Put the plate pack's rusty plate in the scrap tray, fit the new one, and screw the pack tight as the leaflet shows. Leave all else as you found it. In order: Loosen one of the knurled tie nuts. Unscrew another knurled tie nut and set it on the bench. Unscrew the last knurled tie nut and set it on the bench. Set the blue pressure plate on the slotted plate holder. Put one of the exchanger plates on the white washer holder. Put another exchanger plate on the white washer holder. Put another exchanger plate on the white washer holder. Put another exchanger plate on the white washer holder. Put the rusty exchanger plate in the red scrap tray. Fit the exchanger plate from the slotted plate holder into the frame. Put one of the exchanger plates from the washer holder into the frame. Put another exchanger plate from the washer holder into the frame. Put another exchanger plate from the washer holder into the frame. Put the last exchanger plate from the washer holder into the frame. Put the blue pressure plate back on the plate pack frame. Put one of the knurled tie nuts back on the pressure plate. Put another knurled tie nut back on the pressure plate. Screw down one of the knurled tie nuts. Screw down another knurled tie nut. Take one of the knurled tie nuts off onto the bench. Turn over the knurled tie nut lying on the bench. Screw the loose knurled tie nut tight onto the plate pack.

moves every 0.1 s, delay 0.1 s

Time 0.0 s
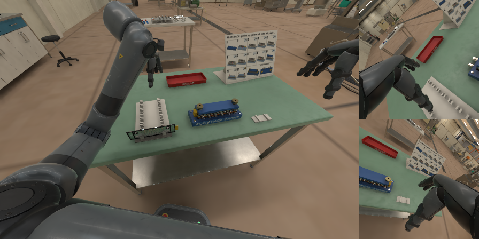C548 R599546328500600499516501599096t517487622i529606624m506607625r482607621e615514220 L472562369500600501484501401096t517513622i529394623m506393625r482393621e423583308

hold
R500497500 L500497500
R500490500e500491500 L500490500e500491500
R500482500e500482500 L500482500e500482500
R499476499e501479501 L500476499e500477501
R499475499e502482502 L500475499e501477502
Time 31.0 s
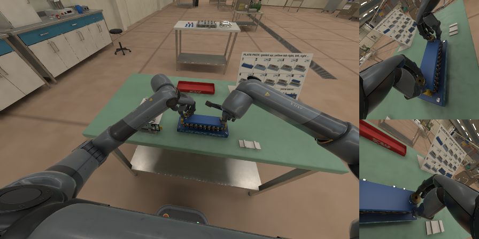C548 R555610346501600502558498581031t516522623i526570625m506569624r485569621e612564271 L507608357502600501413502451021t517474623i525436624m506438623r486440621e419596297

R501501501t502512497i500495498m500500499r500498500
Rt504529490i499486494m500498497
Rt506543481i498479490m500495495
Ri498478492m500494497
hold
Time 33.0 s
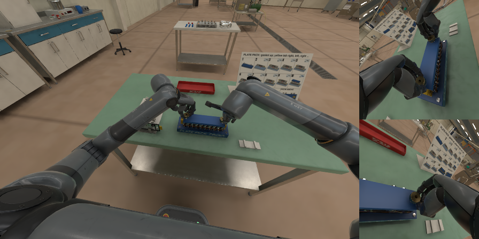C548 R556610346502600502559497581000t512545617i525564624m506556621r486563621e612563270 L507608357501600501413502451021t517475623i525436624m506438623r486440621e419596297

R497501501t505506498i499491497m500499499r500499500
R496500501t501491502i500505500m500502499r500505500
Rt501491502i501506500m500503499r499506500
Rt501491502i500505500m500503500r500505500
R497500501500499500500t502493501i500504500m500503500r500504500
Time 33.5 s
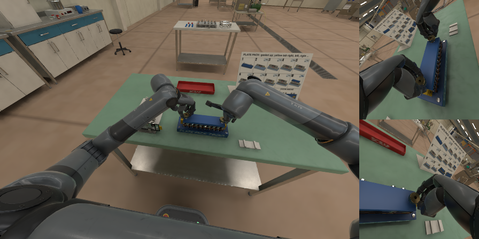C548 R555610346502600502559498581009t510538619i525568624m506559620r486566621e611564271 L507608357501600501413502451021t517475623i525436624m506438623r486440621e419596297

Rt502493501i500505500m500504500r500505500
Rt505482504i501510501m500512503r499510500
R499500501t506475504i501513501m500517504r499512500
Rt506479503i501509500m500515503
Rt503488501i500504500
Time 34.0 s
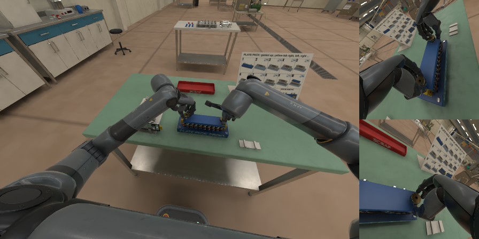C548 R555610346502600502558498581049t516514623i527582625m506576624r485579622e611563271 L507608357502600501413502451021t517475623i525436624m506438623r486440621e419596297

Rt501499501i500499500m500504501
Rt499503500i500497500
Lt506458481
hold
R498499501
R494497501
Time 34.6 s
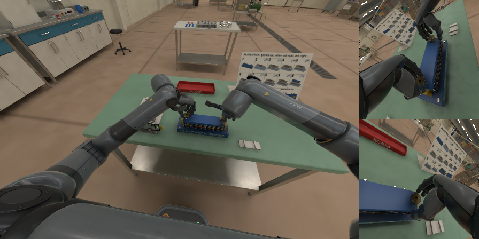C548 R555610346502600502558498581050t517513623i527580625m506580625r484580621e611564271 L507608357502600501413502451021t517475623i525436624m506438623r486440621e419596297

R492495501
R492495501
R495496501
hold
hold
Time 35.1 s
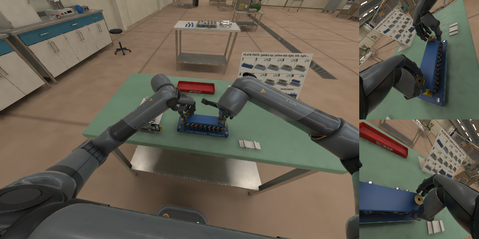C548 R551608347502600502558498581050t517513623i527580625m506580625r484580621e609563274 L507608357502600501413502451021t517475623i525436624m506438623r486440621e419596297

Rt500501500i500499500m500499500r500499499
Rt500507500i499493500m500493500r501493499
Rt500512500i499488500m500488500r501488500
Rt500511500i499488500m500488500r501488500
Rt500510500i499488500m500497500r501488500
Rt500509500i500502500m500502499r500495500
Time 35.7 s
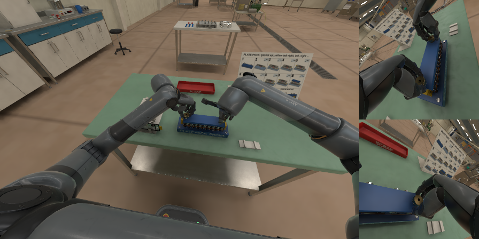C548 R551608347502600502558497581028t517525623i526569625m506571626r486566621e609563274 L507608357502600501413502451021t517475623i525436624m506438623r486440621e419596297

Rt500499500i500497499m500497499r500496500
Rt501509497i499490497m500492498
R500501500t503523490i498480494m500487496r500499500
Rt505536482i498473490m500484494
Rt505535482i498474490m500484494
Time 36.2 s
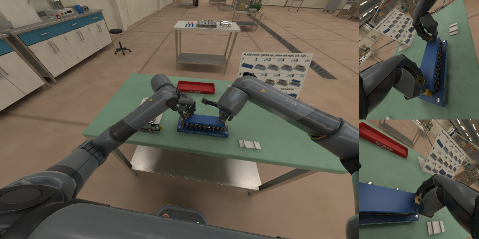C548 R551608347502600502558497581020t517532622i525568625m506571625r486563621e609563274 L507608357502600501413502451021t517475623i525436624m506438623r486440621e419596297

Rt505535482i498472489m500482494r500498500
hold
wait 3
R500500499e503485502
Re504472504
Re502469505
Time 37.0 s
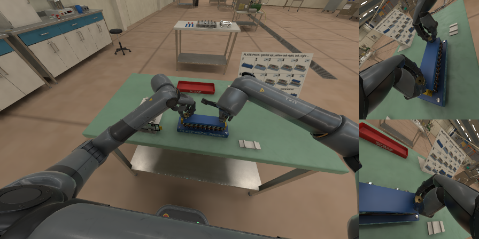C548 R551608347502600502558497581020t517533622i525568625m506571625r486561621e610558275 L507608357502600501413502451021t517475623i525436624m506438623r486440621e419596297

Re500469505
Re501469504
Re499470503 Le500500500
R500500499500498501500e498474502 L502499501500498499500
R501500498500491500500e504483494 L502499501501492499500
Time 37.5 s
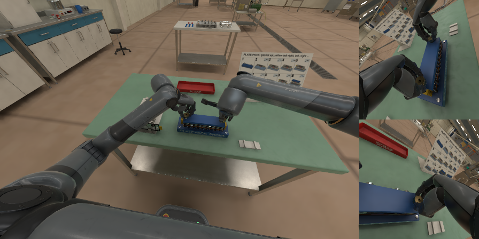C548 R551608347502600502558497582020t517533622i525568625m506571625r486561621e609543277 L507608357502600500413502450021t516475623i525436624m506438623r486440621e419596297

R501500498499484500500 L502499501501485500500
R501500498499481500500 L502499501500482500500
R501500498499481501500 L502499502500481500500
R501500498500481501500 L502499502501481500500
R501500498500481500500 L502499502501481500500t509458481
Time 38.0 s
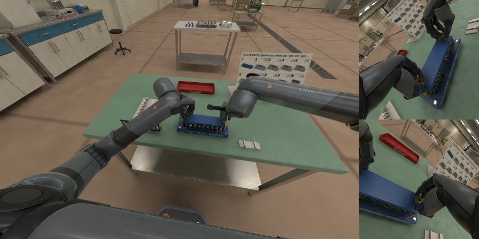C548 R551608347501600503529497596020t517533622i525568625m506571625r486561621e614540270 L507608357501600501433502426021t515475623i525437624m506438623r486440621e421599295

R501500498500481500500 L502499502501481500500
R501500498499481500500 L502499502500481500500
R501500498499481500500 L502499502500481500500
R501501498499481501500 L502499502501481500500
R501501498499481501500 L502499502501481500500
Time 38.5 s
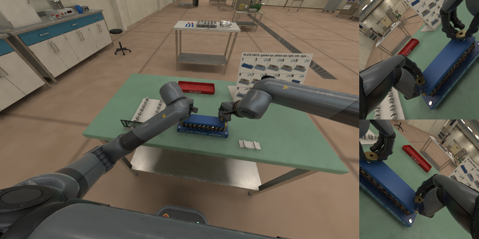C548 R552608346500600502495498600020t516533622i525568625m506571625r486561621e618539263 L507608357501600501462502408021t516475623i525437624m506438623r486440621e427602294

R501501498499481500500 L502499502501481500500
R502501498499481500500 L502499502500481500500
R502501498500481500500 L502499502500481500500
R501501498500481500500e501498496 L502499502501481500500
R501501499499484500500t506534483m500480492e500489498 L502499502501483500500
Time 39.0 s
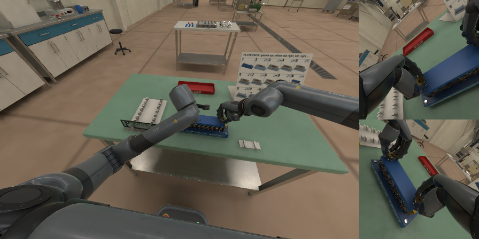C548 R552608346500600503461497592020t516533622i525567625m506571625r486561621e619538259 L507608357500600502495502400021t516475623i525437624m506438623r486440621e434603295

R501501499499490500500 L502499502501489500500
hold
hold
R501500500500500500500 L501500500500500500500
hold
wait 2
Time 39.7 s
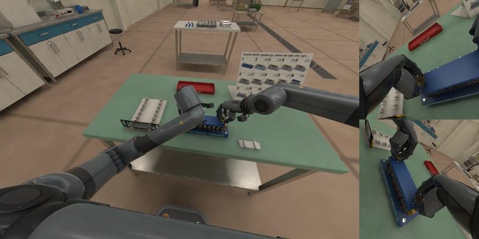C548 R552608346499600503453497588020t515532622i525567624m506571625r486561621e619536259 L507608357500600502505502400021t516474623i525436624m506438623r486440621e437603295

Lt510458481i498526488m500512494
R501500500 L501500500
hold
Rt508534483i498474490 L501500500
hold
Rt505524491i499482495m500487496 Lt505471491i499518494m500507497
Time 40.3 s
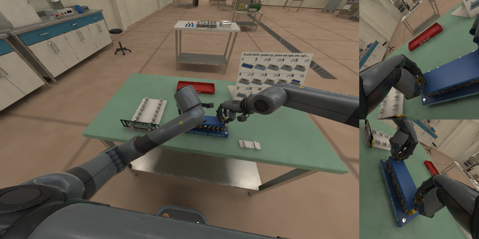C548 R552608346500600503453497588020t516532622i525567625m506570625r486561621e619536259 L506608357500600502505502400021t518475623i525436624m506438622r486440621e437603295

R500500499t500506498i500496499m500497499 L502500502t501493499i500504499m500502500
R500501498t499500500i500501500m500501500r500501500 L503499503t500501500i500499500m500499500r500499500
Rt499499500m500501500r500502500 Lt500501500i500498500m500498500r500498500
Rt500498500i500501500m500501500r500503500 Lt501500499i500497500m500497500r500497500
Rt500498500i500501500m500502500r500503500 Lt501500499i500497500m500497500r500497500
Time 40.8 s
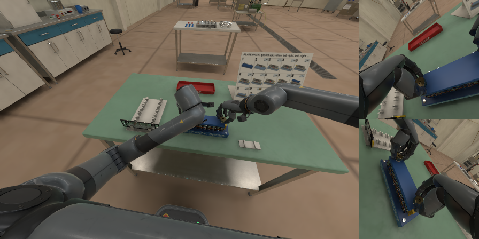C548 R552608346500600503453497588025t515530622i526570625m506573626r486562621e619536259 L507608357500600502505502400027t516479624i525435624m506437623r486439621e437603295

Rt500491500i500505499m500505499r499508500 Lt501503499i501493500m500493500r499491500
Rt501492501i501505499r499510500 Lt501502500m500493501r499489500
Rm500502499 Lt501501500
Rt501497501i500500501m500498500 Lt500499500m500497501
R500499501500502500500m500496500 L500500500500502500500t499498500m500498501r500499500
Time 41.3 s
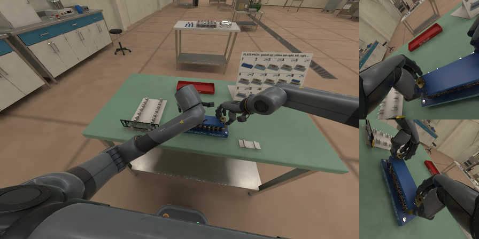C548 R552608346500600502453498588038t516522623i526575624m506578624r485573621e619536259 L507608357500600502505502400037t518482623i526428624m506429624r485427621e437603295

R500499503500508501500i500498500m500496500 L500500499500509500500
R500500504499514501500 L499500499500516500500
R499500504499516500500 L498500499500519500500
R499500505500516500500 L499500499500519499500
R499500505501515500500 L500500500500519499500
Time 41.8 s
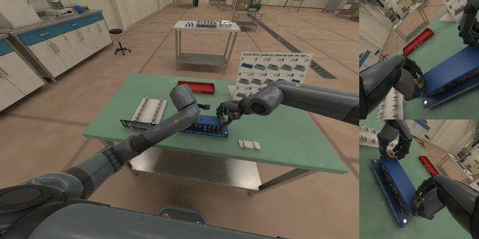C548 R552608347499600501472498596036t517520624i526573624m506573624r485573621e617535262 L507608357500600502481502402036t517480623i526427624m506427625r485426621e431603294

R500501503500513500500 L500500499500518500500
R500505502500507499500 L500500499500518500500
R500507501 L500501499500516500500
R500505500500500500500 L500503500500509499500
L500504500
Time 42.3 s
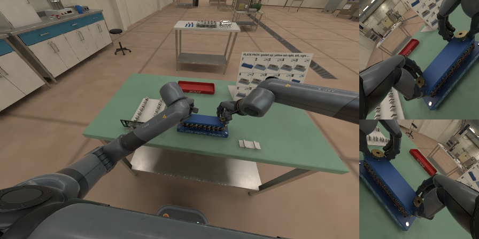C548 R552610349500600502486498599037t516520624i526573624m506573624r485573621e616535264 L507608357501600502452502413036t517480623i526427624m506427625r485426621e425602293

Rt501501500 L500503500
Rt501501500
hold
Rt501501500 Lt501499501
R500502500t501496500i500504500m500504500r500504500 Lt501504501i500495500m500495500r500496500
R500499500t501492500i501507500m500507500r499507500 L500499501t501508501i501493500m500493500r499493500
R500497502t501494500i500504500m500504500r500504500 L501497502t501506500i500497500m500497500r500497500
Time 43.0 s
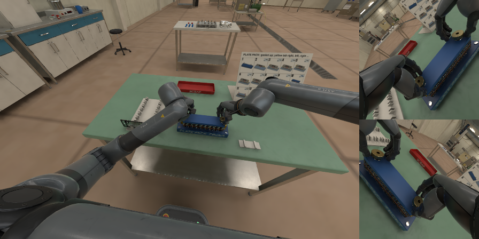C548 R552610349500600502486498599043t517517623i526577624m506577625r485577621e616535264 L507608357502600502451502413043t517483624i526423624m506423625r485423621e425602293

R499497506t500491500i501506500m500507500r499506500 L503496506500500500500t500508500i501494500m500494500r499494500
R500498512500501500500t500490500i501509500m500509500r499509500e495498509 L508498510t500510499i501490500m500490500r499490500
R507499519t500492500 L517499512t499508500r499491500
R512499524m500505500 L523500513
R508500525t499502500i500502500r500502500 L521500515
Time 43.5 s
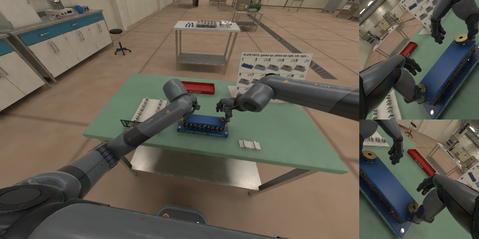C548 R555609356500600501487499599071t517499623i527587624m506587625r484587621e615536268 L514608362501600502451502413071t516500623i527412624m506412625r484412621e431600298

R499500524t499507500 L512500519t501494500
R486501518t501508501 L498501523500500500500t500493500
R477500509t503507501 L486501520t499493500
R475499497t504506501 L477500512
R477499487t505502500 L474500501t495499500
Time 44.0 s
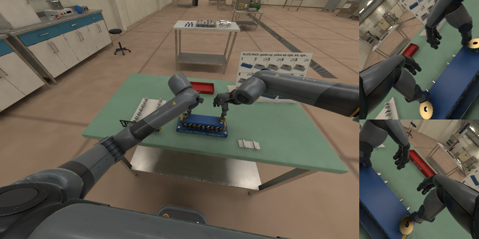C548 R549609362500600502487498599060t514511624i527588625m506588625r484588621e610537274 L513607370501600501451502413061t520489624i527412624m506412625r484412621e432597300

R488499480t505497500 L478500489t495503500
R501499478t503494500 L488500481t496506500
R514499483t500495500 L502500478t499508500
R522501490t497494500 L513500481t501506500e501502499
R526501502t495494500 L522500488t503505500
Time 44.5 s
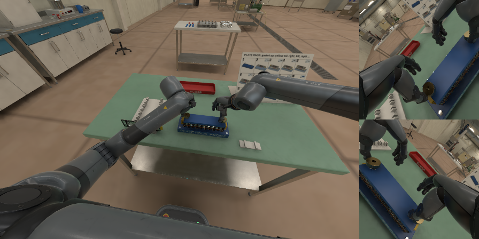C548 R550608354499600502487498599065t524507624i527588625m506588625r484588621e615536269 L509607363501600502451502413067t511496623i527412624m506412625r484412621e429599297

R525501512t492496499 L525499498t505501500
R516501521t491504500 L523500510500501500500t506497500
R502501524t492509500 L514501519t505493501
R486501519t496509500 L498501523t502493500
R476499509t500505500 L484500519500499500500t500496500
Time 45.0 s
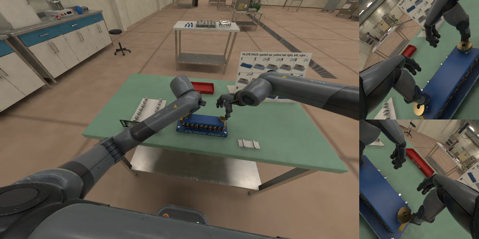C548 R553609362499600501487498599067t512505623i527588625m506588625r484588621e611537271 L516607367501600501450502413067t519495623i527412624m506412625r484412621e433597301

R474498496t503502500e492497511 L476499510t498499500
R479498486t506499501 L475499499t496502500
R489500479t506496501 L479500489t496505500
R501501478500500500500t505493500 L488500481t497509500
R514501482t502492500 L501499478t499510500
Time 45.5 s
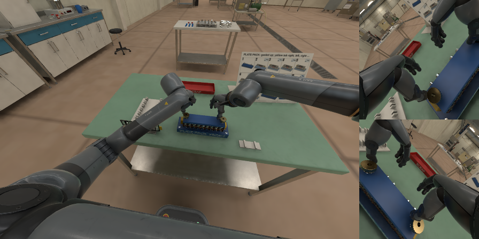C548 R547608357500600502487498599061t519511624i527588625m506588625r484588621e612536272 L507607367501600502451502413063t515492624i527412624m506412625r484412621e428598298

R523500489t500492500 L514499480500500500500t500507500
R527501501t497493500 L523500488
R525501512t493496499 L524500499t503500500
R515501520 L521500510t504496500
R501501523t493508500 L512501519t504493501
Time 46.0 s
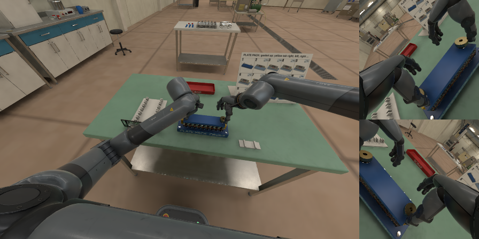C548 R556608359500600502487498599074t517498623i527588625m506588625r484588621e614536269 L516607363501600502451502413074t516502623i527412624m506412625r484412621e432598300

R486501518t497508500 L498501522t502492501
R477500509t499507500 L485500519t500494500
R475499497t502505501 L476500510t498496500
R477499487t506503501 L474500501t495499500
R486500479t507497501 L478500490t495503500
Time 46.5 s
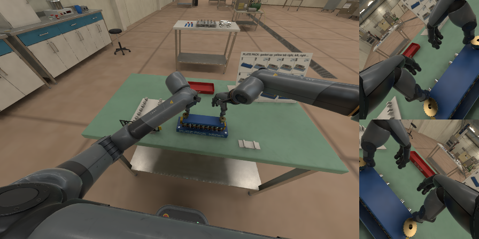C548 R547608361499600502486498599058t513513623i527588625m506588625r484588621e610537274 L510607370501600502451502413058t519487624i527412624m506412625r484412621e430597300

R500500477t506493500 L487500481t496508500
R514500481t503492500 L501500477t498509499
R523500490t500491500 L513499480t500507499
R527500502t497492500 L523499488t502505500
R525501512t493494499 L526500498
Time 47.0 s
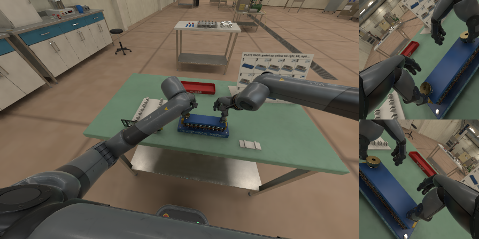C548 R552608355499600502487498599072t525499623i527588625m506588625r484588621e615536268 L511607362501600502451502413071t512500623i527412624m506412625r484412621e430599298

R516501520t493502500e496499506 L523500510t505497501
R503501523t493508500 L513501519t504494501
R487501519t496509500 L498501523t502492501
R476499510t498509500 L485500519t501494500
R473498497t501507501 L476499510t498495500
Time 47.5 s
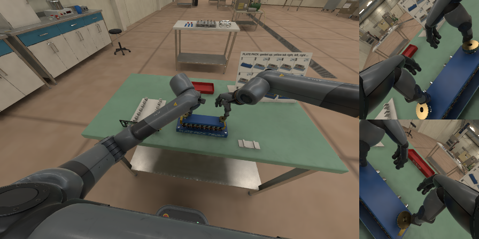C548 R551608363500600502487498599066t511505623i527588625m506588625r484588621e610536273 L515607369501600501451502413065t521494624i527412624m506412625r484412621e433596301

R477498487t505504501 L474500500
R487500480t506498501 L478500489t495503499
R501500478t505493500 L487500481t496507499
R515500481t503492500 L502500478t498509499
R524500489t501491500 L514500480t500508500
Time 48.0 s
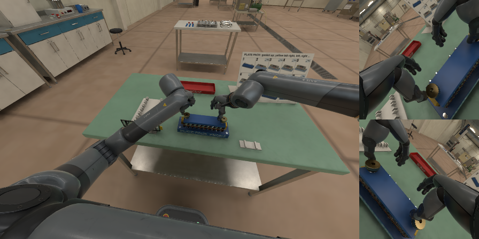C548 R548608355499600502487498599060t521511624i527588625m506588625r484588621e614535270 L508607365501600502451502413064t514492623i527412624m506412625r484412621e428599297

R527501501t497491500 L523499488t502505500e509499504
R526501512 L526499497
R517501520t493501500 L523500509t506498501
R503501523t492508500 L514501519t504495501
R487501520t495510500 L499502523t502493501
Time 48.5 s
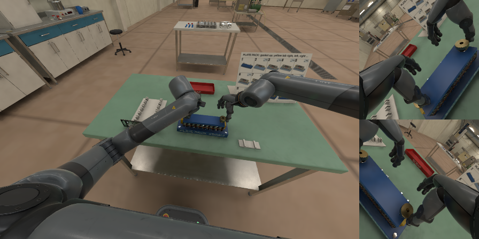C548 R555608360499600502487498599074t516498623i527588625m506588625r484588621e612536270 L516606365501600502451502413071t518499623i527412624m506412625r484412621e433597301

R476499511t498510500 L485500519t500495500
R473498497 L476499510t498497500
R477498486t505504501 L475499499t496501500
R488500479t506498501 L479500488t495504500
R501501478t505494501 L488500481t496508499
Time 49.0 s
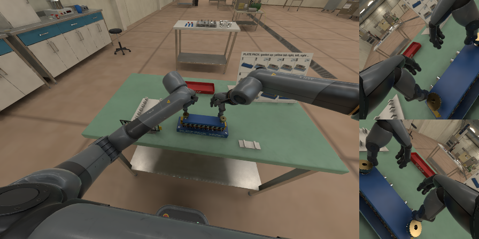C548 R546607359500600502487498599058t515513623i527588625m506588625r484588621e611535273 L508606369501600502451502413060t516489624i527412624m506412625r484412621e428597299

R515501482t503492500 L502500478t499508499
R521501488t501492500 L511499480t500506499
R517501495t498494500 L511499489t502503500
R510501500t495498500 L506500497t504501500
Rt496502500 Lt504498501
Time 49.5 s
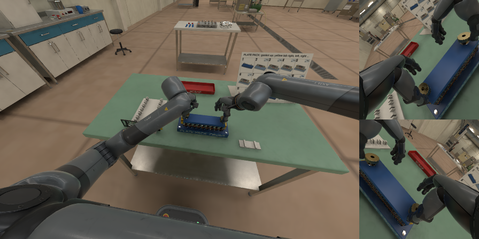C548 R552607354499600502487498599070t519501624i527588625m506588625r484588621e614534268 L510606362501600502451502413071t515499623i527412624m506412625r484412621e428599298

Rt497503500 Lt503497501
Rt498504500 L499500500t502495501
R501500502t499505500 L501500500
R508500507t499506500 L511501501t501494500
R515500512 L520501503t502494500
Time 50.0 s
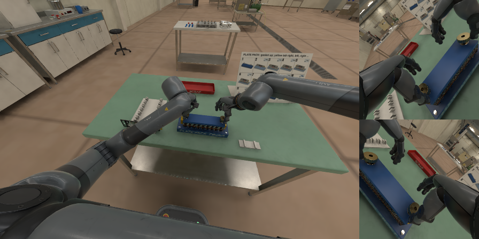C548 R553607355500600502487498599071t515500623i527588625m506588625r484588621e615535268 L511606362501600502451502413072t516500623i527412624m506412625r484412621e429599298

R511500519t501508500 L520500509t502491501
R501501521t502508501 L513500517t501490501
R489501517t502505500e490500516 L501501522t499491500
R480499510t502502500 L490501520t499497500
R477498498t501498500 L481500511t498502500
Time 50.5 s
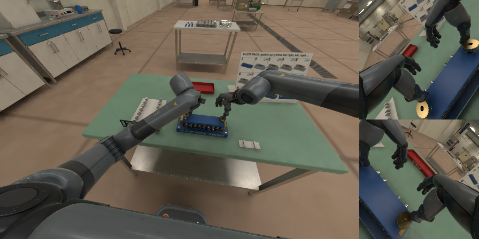C548 R552608363499600502487498599061t516510623i527588625m506588625r484588621e611535273 L515607369501600501451502413062t518490624i527412624m506412625r484412621e433596301

R481499488t501496500 L478499502t499504500
R491500482t501495500 L482500491t498506500
R499500479t500493500 L487500484t499508499
R502500482 L491500485t500509499
R503500487t498502500i500497500m500497500r500497500 L495499488t501500500i500504500m500503500r500503500
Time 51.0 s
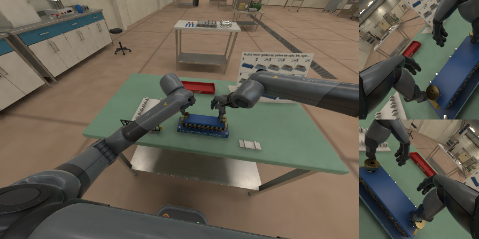C548 R547607355500600502487498599066t519506624i527588625m506588625r484588621e612534271 L507607366501600502451502413065t515494623i527412624m506412625r484412621e427598298

R513500484500497500500t498510500i499491500m500492500r501492500 L501500479t501491500i499509500m500508500r501508500
R521501479500495500500t499502500i500499500m500499500r501494500 L505501470t501497500i500503500m500505500r501506500
R516501484500496500500t499505500i500497500m500499500r500495500 L504501477t501495500i500502500m500500499r500504500
Rt500513499i499493500m500496500r500495500 L502499491t501487499i499507500m500503499r500504500
R500500500t501521497i499487499m500493499 Lt501479497i499512499m500506499r500505500
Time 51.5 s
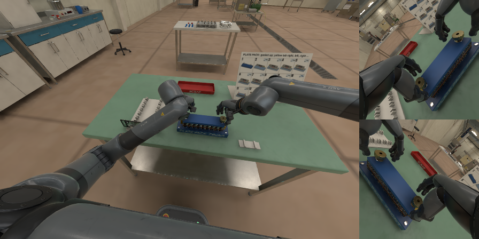C548 R552608348499600503482497598051t517515624i527581625m506583625r484580621e616533263 L507606357501600502451503413051t517486623i527419624m506417624r484420621e425601295

Rt500501500i500497500m500496500r500496500 Lt500499500i500503500m500505501
Rt500498501i500497500m500494500r501492500 Lt500505501i500504500m500507501r501508500
Rt500495501i499493501m500490501r501488500 L500500500i499507501m500511501r501512500
Ri499489500m500488500r501488500 Li499511500m500512500r501512500
Ri499488500m500488500 Li499512500m500513500
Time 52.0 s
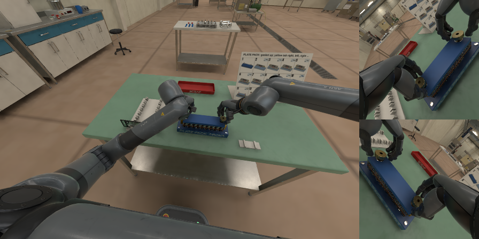C548 R552608348499600502482498598034t517519624i525568625m506570625r486566621e617533263 L507607357501600502451502413035t517483624i525432625m506431625r486433621e425601294

Rt500505499i500498499m500500499r500497500 Lt500493499i500501499m500500499
Rt501512498i500497498m500501499 Lt501486498i500503499m500500499r500502500
Rt501518497i500494498m500500499 Lt501480496i500506497m500500498
Rt501512498i500494498m500498499 Lt501481496i499508498m500503499
Rt501506499i500495499m500499500r500498500 Lt502482496i499510497m500505499r500501500
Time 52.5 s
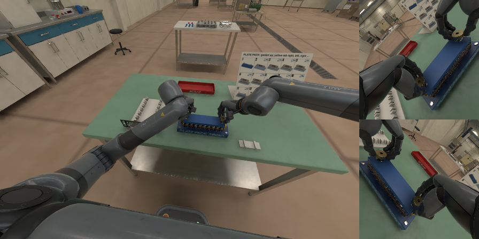C548 R552608348500600502482498598024t517525623i525566624m506567624r486563621e617533263 L507607357501600502451502413024t517475623i525435624m506435623r486438621e425601294

Rt501507499i499493498m500498500 Li499511497r500502500
Rt501510498i499492498 Lt502482496i499512497r500502500
hold
Rt502513497i499491498m500497499r500499500
Ri499490498
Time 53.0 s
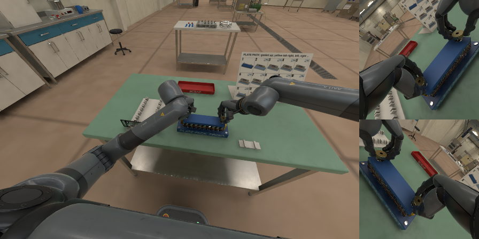C548 R552608348500600502482498598024t516525623i525565624m506566624r486561621e617533263 L507607357501600502451502413023t516475623i525436625m506436624r486440621e425601294

Rt502514497m500496499r500499500
Ri499490497r500499500
Rm500497499
R501501501
hold
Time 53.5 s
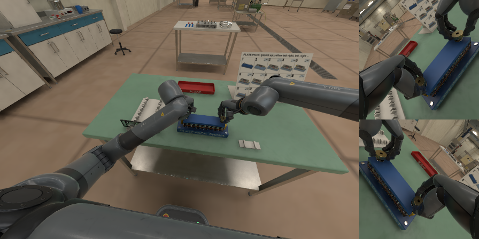C548 R552608348499600502482498598024t517524623i525564625m506565624r486560621e617533263 L507607357501600502451502413023t516475623i525436625m506436624r486440621e425601294

Rt502516496
Rt502518496i499489497m500497499
Rt503520495i499488496m500496499
R501499501 L501498501
R501498501 L501496501
R501497501t502519495 L501494501
R500500500 L500500500500500500500
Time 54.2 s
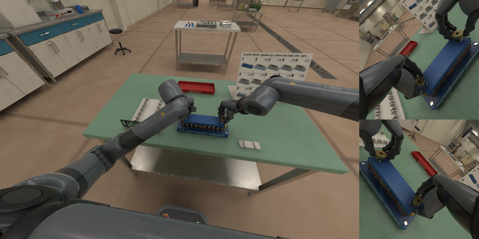C548 R553607348500600502482498598023t517525623i525564625m506565624r486560621e617533262 L507606357501600501451502413023t516476623i525436625m506436624r486440621e425601294

R501501500
Lt503481495
R501500501 L501500501
hold
hold
hold
